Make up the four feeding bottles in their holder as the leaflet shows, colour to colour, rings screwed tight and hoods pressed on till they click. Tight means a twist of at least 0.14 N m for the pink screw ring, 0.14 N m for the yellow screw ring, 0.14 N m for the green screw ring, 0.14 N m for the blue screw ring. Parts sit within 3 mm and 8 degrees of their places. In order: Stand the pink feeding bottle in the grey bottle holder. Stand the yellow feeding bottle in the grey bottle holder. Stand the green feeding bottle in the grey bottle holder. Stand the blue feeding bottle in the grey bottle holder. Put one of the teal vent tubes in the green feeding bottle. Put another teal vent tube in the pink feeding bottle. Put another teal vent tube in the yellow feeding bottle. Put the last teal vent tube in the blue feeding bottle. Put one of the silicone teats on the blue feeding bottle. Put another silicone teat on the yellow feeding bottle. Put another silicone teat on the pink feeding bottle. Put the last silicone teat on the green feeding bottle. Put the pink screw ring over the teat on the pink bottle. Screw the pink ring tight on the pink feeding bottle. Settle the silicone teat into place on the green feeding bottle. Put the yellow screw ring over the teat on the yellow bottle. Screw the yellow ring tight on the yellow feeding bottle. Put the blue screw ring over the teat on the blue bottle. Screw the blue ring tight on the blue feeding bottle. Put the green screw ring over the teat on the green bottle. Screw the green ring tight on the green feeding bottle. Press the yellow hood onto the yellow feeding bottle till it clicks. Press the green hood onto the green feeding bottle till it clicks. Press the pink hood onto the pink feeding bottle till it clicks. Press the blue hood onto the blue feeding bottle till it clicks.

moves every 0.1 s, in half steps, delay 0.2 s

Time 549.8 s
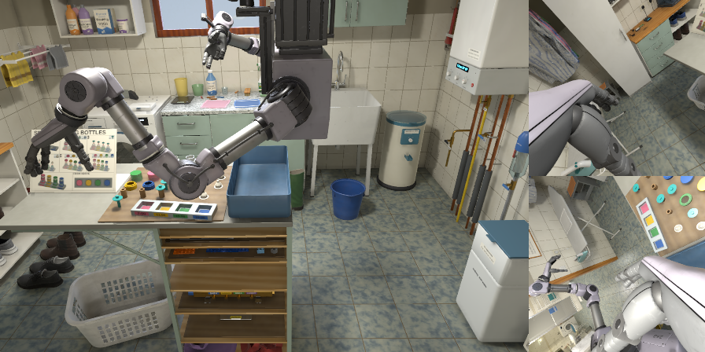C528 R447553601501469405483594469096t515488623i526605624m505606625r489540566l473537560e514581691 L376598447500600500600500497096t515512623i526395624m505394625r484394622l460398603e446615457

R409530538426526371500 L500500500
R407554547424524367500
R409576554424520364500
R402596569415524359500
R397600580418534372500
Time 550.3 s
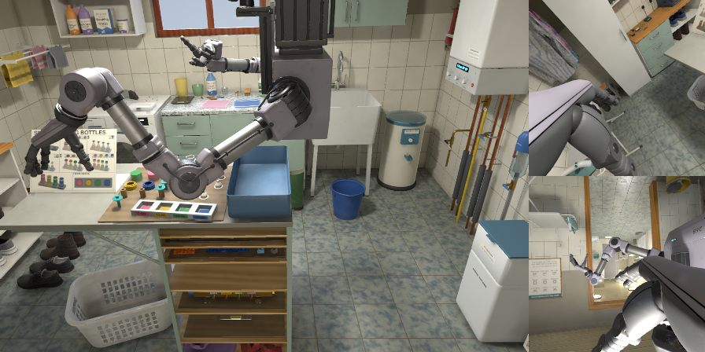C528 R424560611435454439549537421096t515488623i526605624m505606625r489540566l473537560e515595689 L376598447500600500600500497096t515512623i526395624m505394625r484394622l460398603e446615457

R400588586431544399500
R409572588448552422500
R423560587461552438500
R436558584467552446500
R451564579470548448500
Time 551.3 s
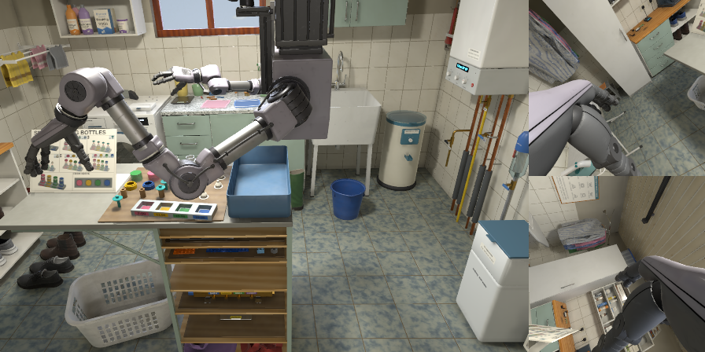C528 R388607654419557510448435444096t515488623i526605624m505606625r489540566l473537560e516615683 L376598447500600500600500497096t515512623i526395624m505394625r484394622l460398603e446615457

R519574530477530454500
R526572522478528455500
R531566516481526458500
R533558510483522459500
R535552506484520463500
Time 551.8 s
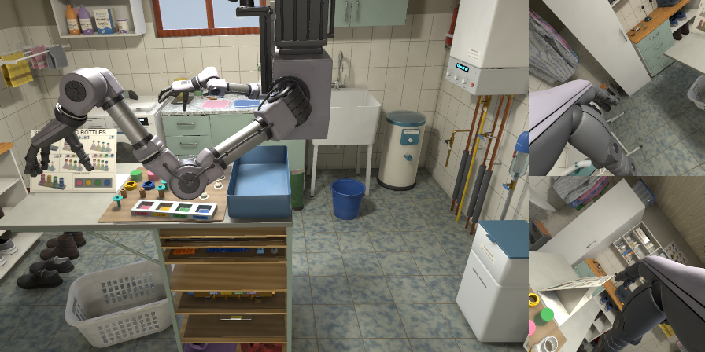C528 R394628663453588512413457477096t515488623i526605624m505606625r489540566l473537560e514620680 L376598447500600500600500497096t515512623i526395624m505394625r484394622l460398603e446615457

R533544502487518466500
R533540499489514470500
R531534498489512472500
R530528499492512475500
R524520497494508479500
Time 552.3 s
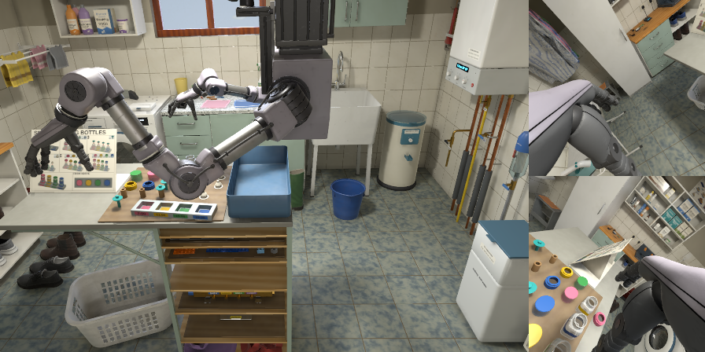C528 R404641663484599504401484496096t515488623i526605624m505606625r489540566l473537560e512624678 L376598447500600500600500497096t515512623i526395624m505394625r484394622l460398603e446615457

R518516497495506485500
R514512499496504489500
R510508498498504493500
hold
hold
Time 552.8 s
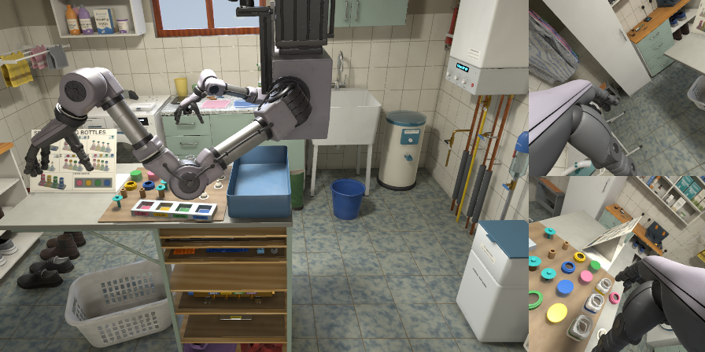C528 R410646662499600500400499503096t515488623i526605624m505606625r489540566l473537560e511625677 L376598447500600500600500497096t515512623i526395624m505394625r484394622l460398603e446615457

R502500501
hold
hold
R508514509498508499500t500503501i500497501m500496500
R517530523495520496500t500507501i499493501m500493500
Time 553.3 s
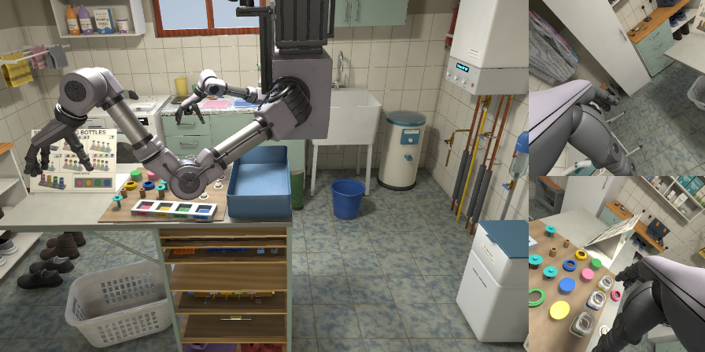C528 R411646662500600500400500504096t515488623i526605624m505606625r489540566l473537560e512625677 L376598447500600500600500497096t515512623i526395624m505394625r484394622l460398603e446615457

R532550540492534494500t500509501i499491501m500490500
R543566555490546494500t500510500i499490500m500490500
R552578563488552492500t500510500i499490500m500489500
R552582565488556492500t500511500i499490500m500489500
R552584565488558492500t500507500i499490500m500490500
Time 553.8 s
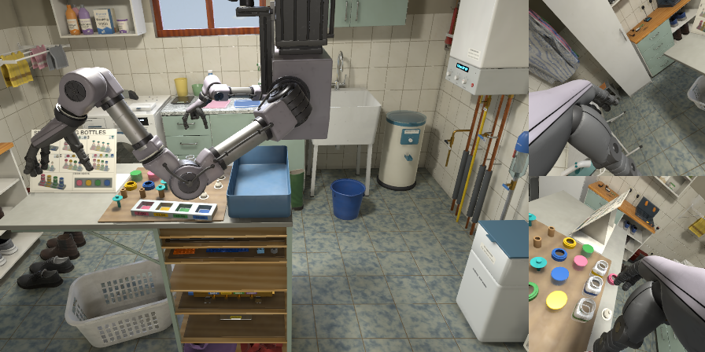C528 R420660673504600492406506535077t515501624i525592626m505593625r489540566l473537560e522610685 L376598447500600500600500497096t515512623i526395624m505394625r484394622l460398603e446615457

R550584561488554492500t500506500i500496500m500495500
R542584552491544495500t500501500i500501500m500499500
R530584536494530495500t500511500i500497500m500496500r500500499l500500499
R517570517497516497500t500501500i500499500m500499500
R508554506498508499500t500504500m500498500
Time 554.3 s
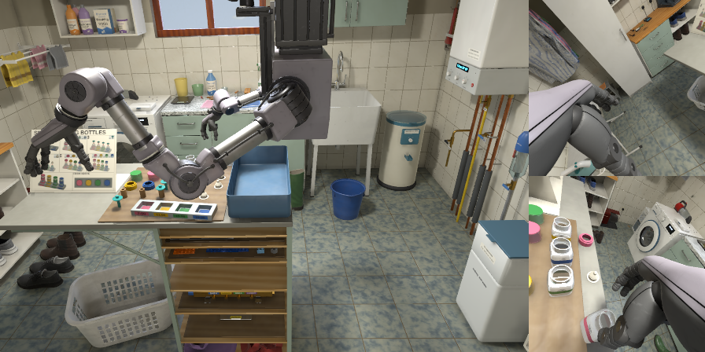C528 R431682687504598481430516569059t515510624i524584626m505584625r489540566l473537560e529617681 L376598447500600500600500497096t515512623i526395624m505394625r484394622l460398603e446615457

R503528503t500498500i500500499m500501500
Ri500499500r500500501
hold
hold
R498512499
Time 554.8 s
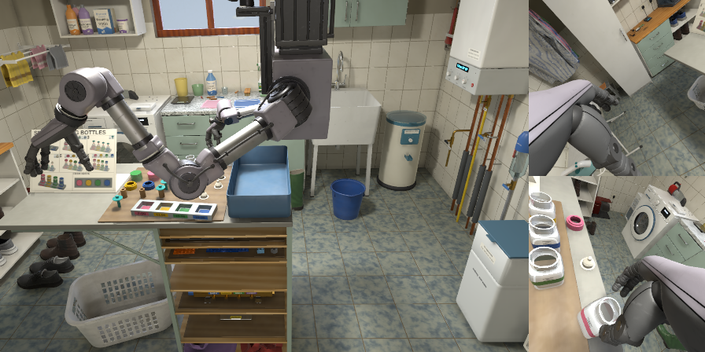C528 R432689688504598480432517571055t515512624i524582625m505583625r489540566l473537559e530627675 L376598447500600500600500497096t515512623i526395624m505394625r484394622l460398603e446615457

R498524499
R500532497
R498528499t500502500i500498500m500498500
R498520499t500505500i500495500m500495500
R500508500t500508500i499492500m500492500
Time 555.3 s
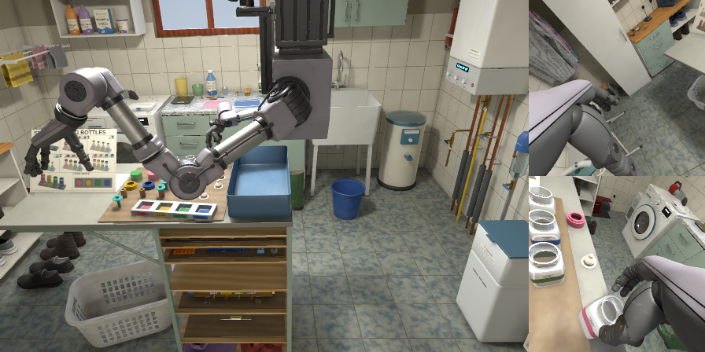C528 R432694688504598480432517571055t515512624i524582626m505583625r489540566l473537559e529633671 L376598447500600500600500497096t515512623i526395624m505394625r484394622l460398603e446615457

Rt500510500i499490500m500490500
Rt500511500m500489500
Rt500501500i500497500m500495500
Rt500505499i500496499m500498499r500500499
Rt501512497i500494498m500496497r500500497l500501498
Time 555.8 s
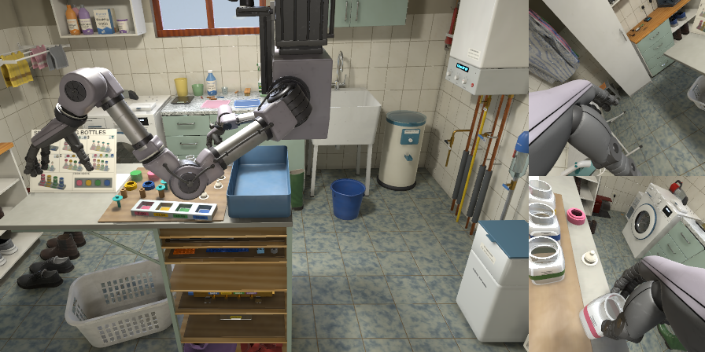C528 R432696688504598480432517571039t515519625i523573626m505573626r489540566l473537559e529634670 L376598447500600500600500497096t515512623i526395624m505394625r484394622l460398603e446615457

Rt501519496i499492498m500494497l500500497
R499498502m500493498r500500497
R500482500i499490498m500491498r500500497l500500498
R498462499t502517496r500500497l500500498
R494434495502498501500r500500497l500500498
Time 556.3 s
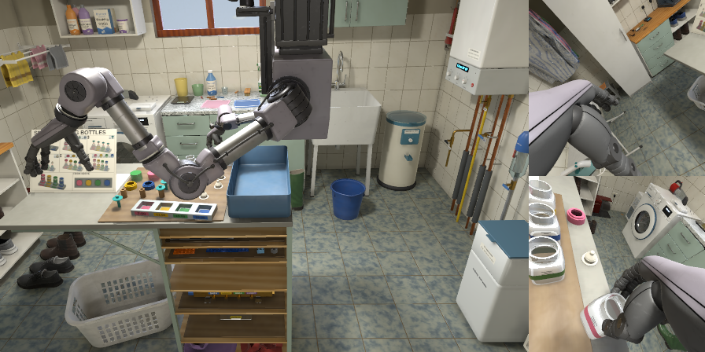C528 R432695687504598480432517571037t514521624i523572625m505573625r489540562l473537556e529633671 L376598447500600500600500497096t515512623i526395624m505394625r484394622l460398603e446615457

R489414485502494501500
R481406473502490501500m500492498r500501497l500501498
R474412462502486501500
R476436464502486501500
R479456472502488501500r500501498l500501498
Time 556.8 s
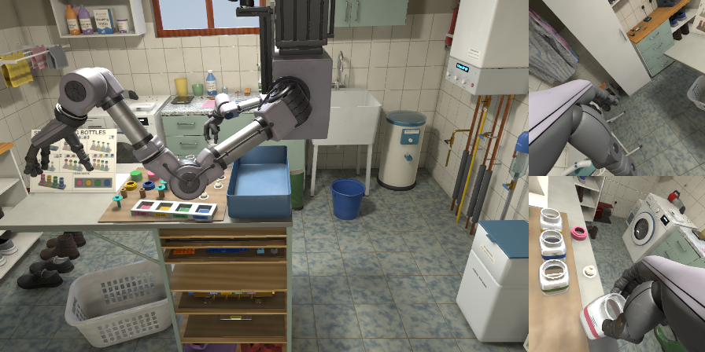C528 R429676684503598482428515568037t515521624i523572625m505573625r488541558l473538553e527613683 L376598447500600500600500497096t515512623i526395624m505394625r484394622l460398603e446615457

R490480484
hold
hold
hold
hold
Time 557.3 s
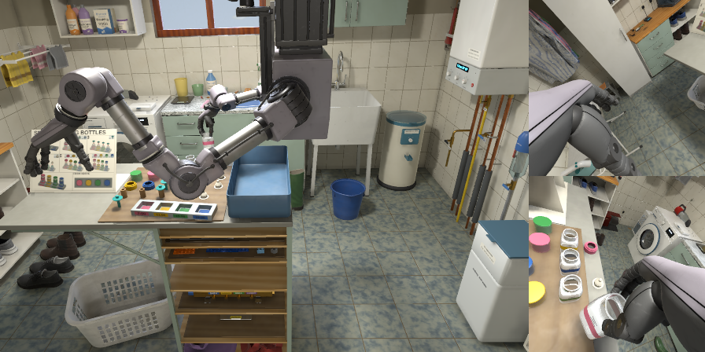C528 R426668679504598483424514563037t515521624i523572625m505573625r488542556l472539551e525612684 L376598447500600500600500497096t515512623i526395624m505394625r484394622l460398603e446615457

B498496505
B496490513
B493481523
B490474532
B486466541
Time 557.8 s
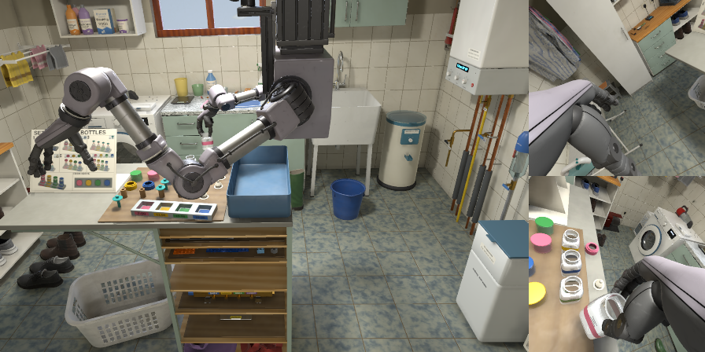C528 R423669679505598483422514561037t515521624i523572625m505573625r488542556l472539551e522612688 L381598446500600500600500500096t515512623i526395624m505394625r484394622l460398603e451615458

B484459549
B482452557
B481448563
B480442571
B479439574
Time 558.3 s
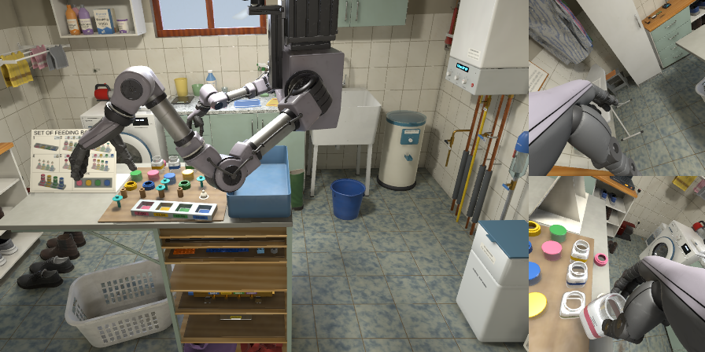C528 R409669679508598484412514545037t515521624i523572625m505573625r488542556l472539551e504612706 L411598443500600500598500519096t515512623i526395624m505394625r484394622l460398603e478615468

R497498500 B478436577
B477433581
B476430585
B476431583
B476430584
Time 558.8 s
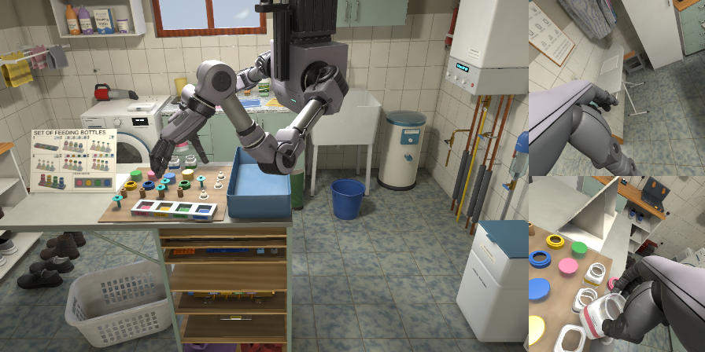C528 R387668675512598487403514518037t515521624i523572625m505573625r488542556l472539551e471612727 L457599449500600500589500546096t515512623i526395624m505394625r484394622l460398603e513615491

Rt503517496r500501500l500501500 B477432582
B477434580
B478438575
B479442570
B481446565
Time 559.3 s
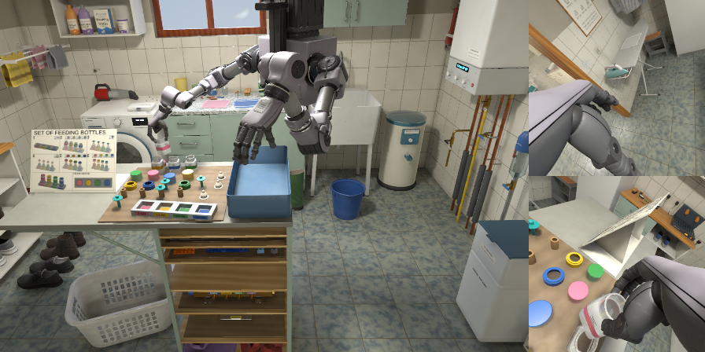C528 R367668663515598491402514489037t516521624i523572625m505572625r488543556l472540551e432612739 L500598468500600500572500570096t515512623i526395624m505394625r484394622l460398603e541615525

B483452558
B485459550
B486465544
B489473534
B492480525
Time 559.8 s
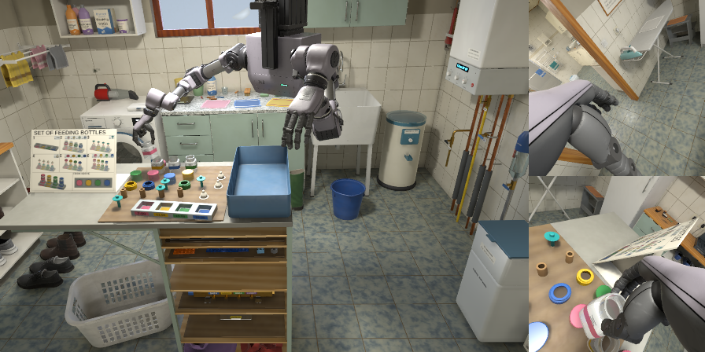C528 R355668653516598495406514469037t516521624i523572625m505572625r488543556l472540551e403612739 L525599488500600500556500583096t515512623i526395624m505394625r484394622l460398603e554615552

B495488514
hold
Rt500518496
hold
hold
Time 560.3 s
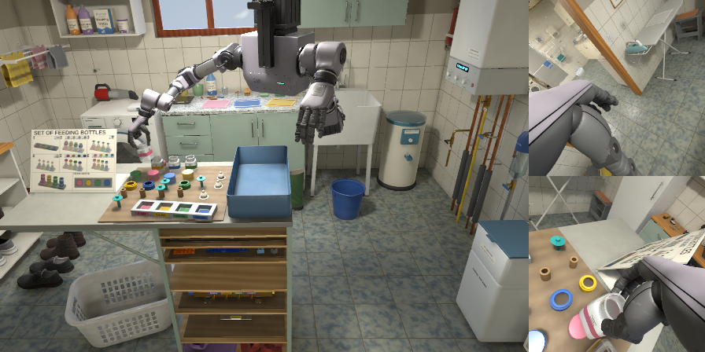C528 R353668649517598495408514465037t515521624i523572625m505572625r488543556l472540551e397612739 L530598493500600500552500586096t515512623i526395624m505394625r484394622l460398603e556615559

R500500497
R503504481500500503500
R509508458
R517516431502498504500
R520516412502498507500
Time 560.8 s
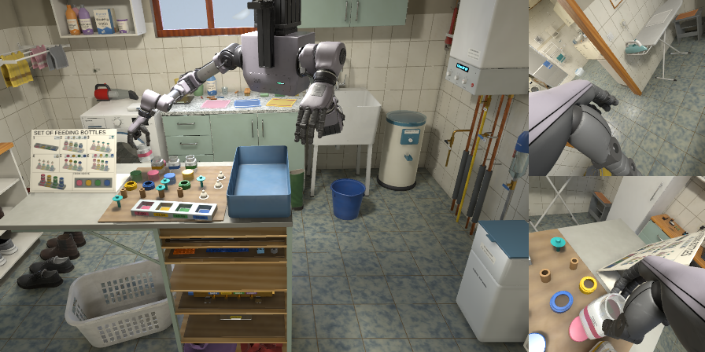C528 R353669646516599495407513465037t515521624i523572625m505573625r488543556l472540551e402627733 L530598493500600500552500586096t515512623i526395624m505394625r484394622l460398603e556615559

R526520399502498507500t503517496m500491497
R528522387502498507500
R530524373503498508500
R532524370505498510500
R531524371504496511500
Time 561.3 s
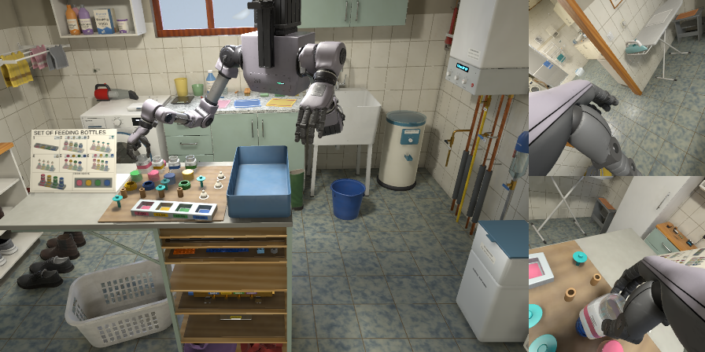C528 R359674619511599497407509463037t516520624i523572625m505572625r488543556l472540551e424655690 L530598493500600500552500586096t515512623i526395624m505394625r484394622l460398603e556615559

R531526371502496510500
R530524373502498510500
R528524374502498510500
R526524393501498508500
R518530426500498506500
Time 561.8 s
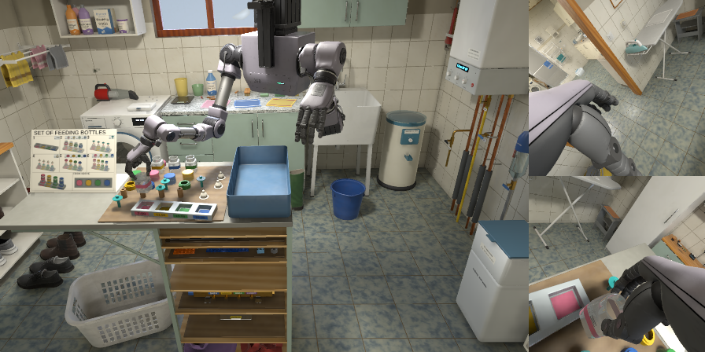C528 R367681586503600500408503461037t516520624i523572625m505572625r488543556l472540551e439652656 L530598493500600500552500586096t515512623i526395624m505394625r484394622l460398603e556615559

R508528462t500518496
R502516486
R501504496499500502500
hold
hold
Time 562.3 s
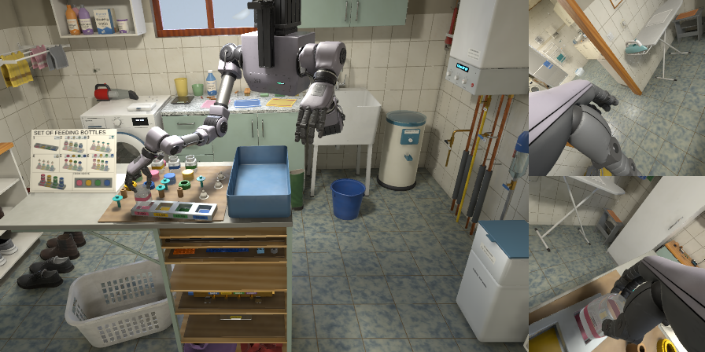C528 R369686576500600500408500461037t515521624i523572625m505572625r488543556l472540551e442648649 L530598493500600500552500586096t515512623i526395624m505394625r484394622l460398603e556615559

R503510500499496502500
R504518498499494502500
R503524500
R500524500
R500526500
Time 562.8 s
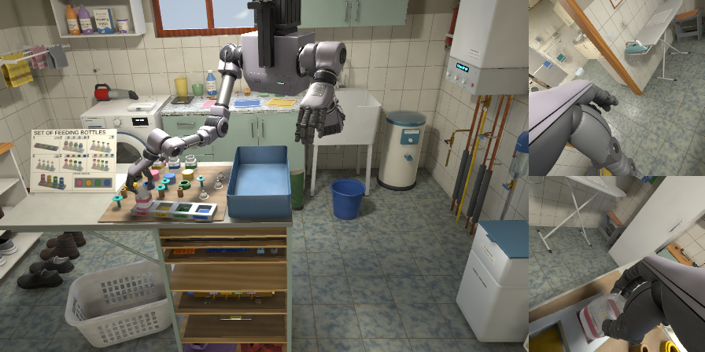C528 R370689576499600500409499458037t515521624i523572625m505572625r488543556l472540551e442649650 L530598493500600500552500586096t515512623i526395624m505394625r484394622l460398603e556615559

R500522500
R500514500
hold
R500500500t502517496
hold
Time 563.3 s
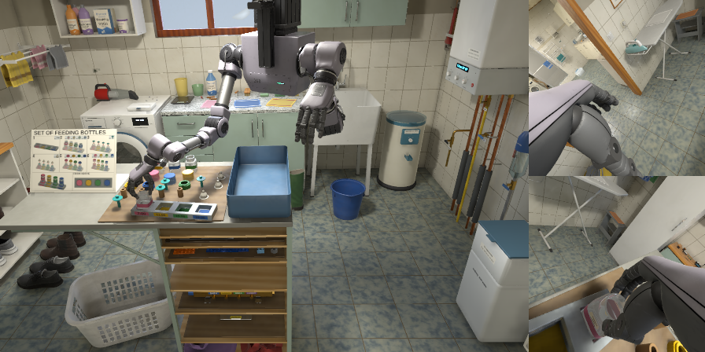C528 R370693576499600499409499458037t515521624i523572625m505572625r488543556l472540551e442649651 L530598493500600500552500586096t515512623i526395624m505394625r484394622l460398603e556615559

Rt502513498i500493499m500494498
R500498500t500505500i500498500m500498500
Rt499500500i500501500m500501500
R500498500t499500500
Rt500500499i500501500m500501500
Rt500499500i500501500m500501500
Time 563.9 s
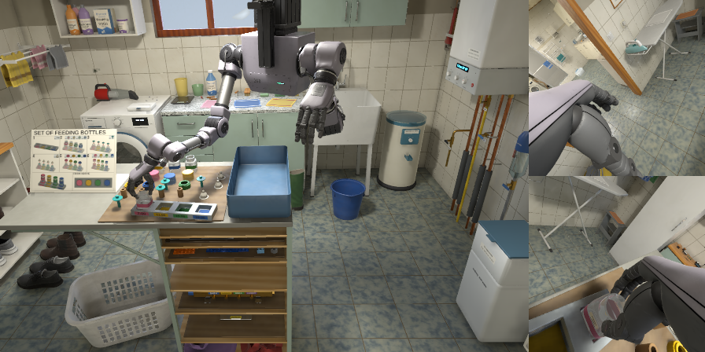C528 R370693576499600500409499458040t514519624i523573625m505574625r488543556l472540551e442649651 L530598493500600500552500586096t515512623i526395624m505394625r484394622l460398603e556615559

Rt500497500i500503500m500503500
Rt501493500i501507500m500507500r500499503l500499502
R500496500t501499500i500502500m500501500r500498505l500499504
R500480500t500498500i500503500m500503500r500499505l501498505
R499462504t500497500i500504500m500503500r500499505l500499505
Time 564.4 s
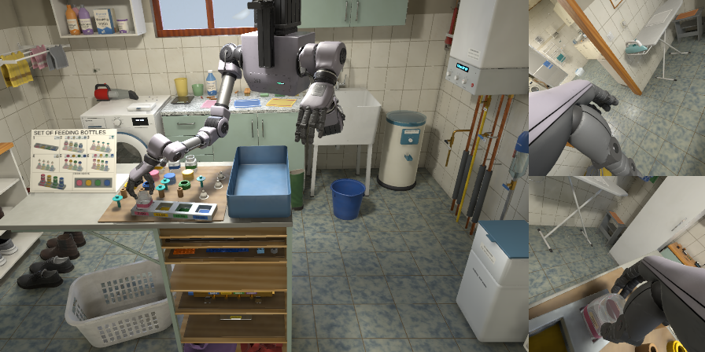C528 R370693576500600500409499458049t515514624i523578626m505578625r488541560l473539554e442649651 L530598493500600500552500586096t515512623i526395624m505394625r484394622l460398603e556615559

R496456536500504500500r500499505l500499504
R493462573501510498500
R490480604501516498500
R487492620500518500500r500500501l500500501
R486504630501518498500
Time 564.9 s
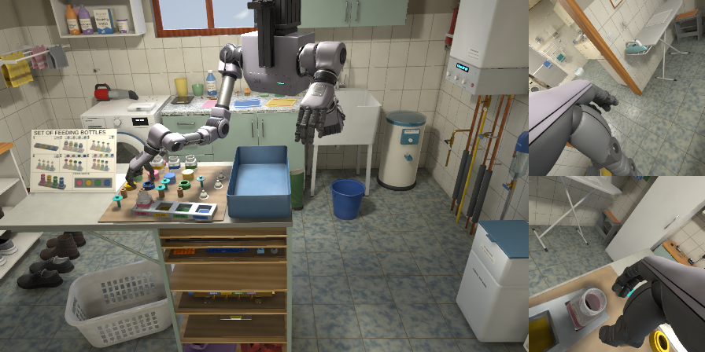C528 R368684589500600499407499464056t515511624i524582626m505582625r489540565l473538559e442654659 L530598493500600500552500586096t515512623i526395624m505394625r484394622l460398603e556615559

R486504630501518498500
R485504629503520500500
R486504627503518500500
R486504630501518498500
R487502626500518500500
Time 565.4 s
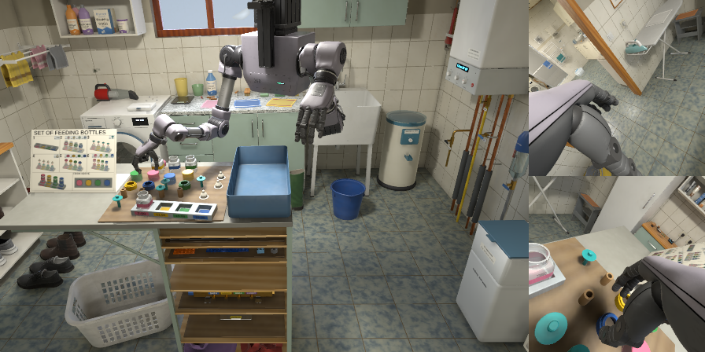C528 R365684622499600500402499480056t515511624i524582626m505582625r489540566l473538559e438661688 L531598493500600500552500586096t515512623i526395624m505394625r484394622l460398603e556615559

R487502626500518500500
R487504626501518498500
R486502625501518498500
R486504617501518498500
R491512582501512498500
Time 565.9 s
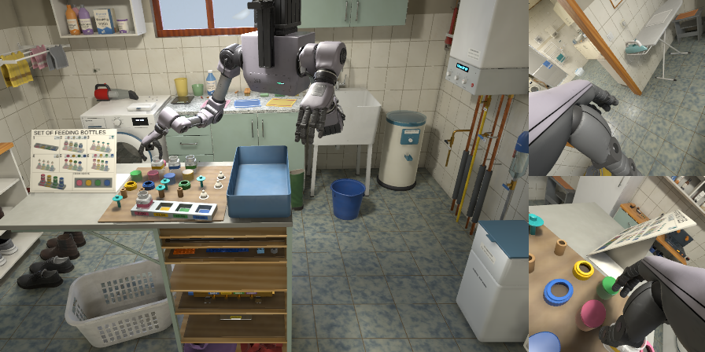C528 R361685659500600500400500498056t515511624i524582626m505582625r489540566l473538559e426649728 L530598494500600500552500586096t515512623i526395624m505394625r484394622l460398603e556615559

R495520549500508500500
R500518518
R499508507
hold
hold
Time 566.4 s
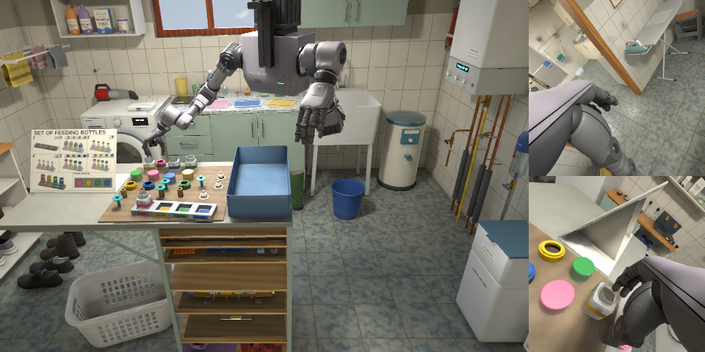C528 R360688668500600500400500503056t515511624i524582626m505582625r489540566l473538559e420637742 L531598493500600500552500586096t515512623i526395624m505394625r484394622l460398603e556615559

R500490500
R500482500
R500486500
hold
hold
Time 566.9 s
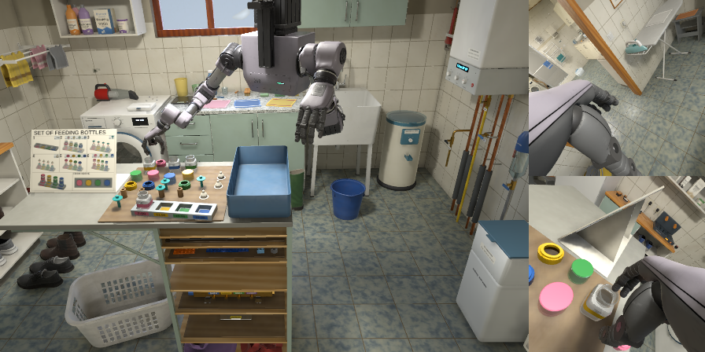C528 R360686668500600500400500503056t515511624i524582626m505582625r489540566l473538559e418634743 L530598493500600500552500586096t515512623i526395624m505394625r484394622l460398603e556615559

hold
hold
B493495505
B481487515
B468477526
B460470533
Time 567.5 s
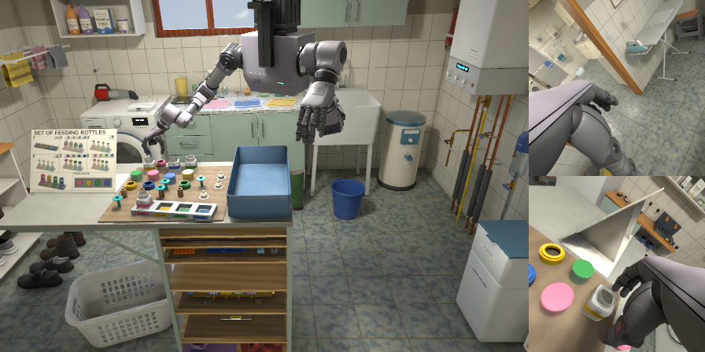C528 R360686669500600500400500501056t515511624i524582626m505582625r489540566l473538559e417634745 L533598497500600500550500586096t515512623i526395624m505394625r484394622l460398603e558615564

B454465537
B455465536
B459469533
R498498499 B468476526
B480486517
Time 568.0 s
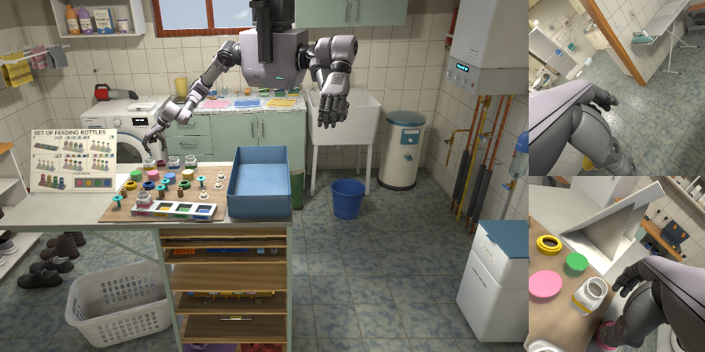C528 R358686678500600500401500489056t515511624i524582626m505582625r489540566l473538559e405635760 L552599529500600500539500592096t515512623i526395624m505394625r484394622l460398603e568615598

hold
hold
hold
hold
hold
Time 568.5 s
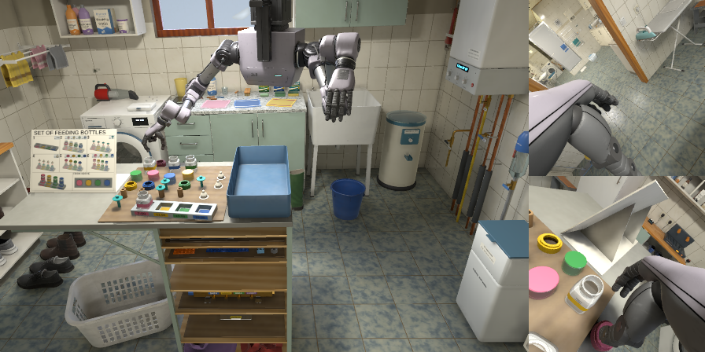C528 R357686678500600500401500486056t515511624i524582626m505582625r489540566l473538559e402634763 L556598536500600500536500593096t515512623i526395624m505394625r484394622l460398603e570615605

R493500486
R484500473
R472500453
R466500445
R477510454
